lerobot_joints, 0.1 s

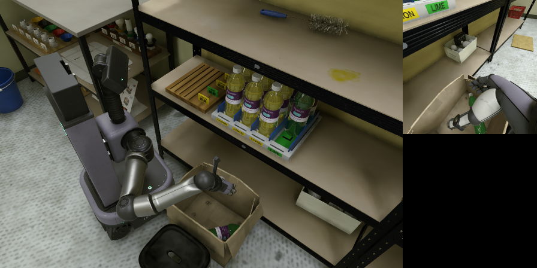R joints 90 132 107 115 107 69 -116, 294 -459 499, 40 60 -70, 47 -78 -41, 76, tips 13 -5 104, 18 83 105, 4 84 105, -10 84 102. Torso joints 196. Base. Camera -167 -947 1521, 39 55 -74, 82 -58 0
{"j1.pos": 89.7, "j2.pos": 131.6, "j3.pos": 106.6, "j4.pos": 115.1, "j5.pos": 107.3, "j6.pos": 69.3, "j7.pos": -115.7, "grip.pos": 94, "thumb_x.pos": 12.7, "thumb_y.pos": -4.9, "thumb_z.pos": 104.1, "index_x.pos": 17.9, "index_y.pos": 83.5, "index_z.pos": 105.1, "middle_x.pos": 3.7, "middle_y.pos": 84.1, "middle_z.pos": 105.3, "ring_x.pos": -10.4, "ring_y.pos": 84.2, "ring_z.pos": 102.1, "t1.pos": 195.7, "forward.pos": 0.0, "left.pos": 0.0, "turn_left.pos": 0.0}

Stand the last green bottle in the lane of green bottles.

{"j1.pos": 85.0, "j2.pos": 134.6, "j3.pos": 99.8, "j4.pos": 121.0, "j5.pos": 100.4, "j6.pos": 67.2, "j7.pos": -112.8, "grip.pos": 94, "thumb_x.pos": 12.6, "thumb_y.pos": -5.5, "thumb_z.pos": 103.9, "index_x.pos": 18.0, "index_y.pos": 83.5, "index_z.pos": 105.0, "middle_x.pos": 3.7, "middle_y.pos": 83.9, "middle_z.pos": 105.3, "ring_x.pos": -10.4, "ring_y.pos": 83.9, "ring_z.pos": 102.1, "t1.pos": 193.3, "forward.pos": 0.0, "left.pos": 0.0, "turn_left.pos": 0.0}
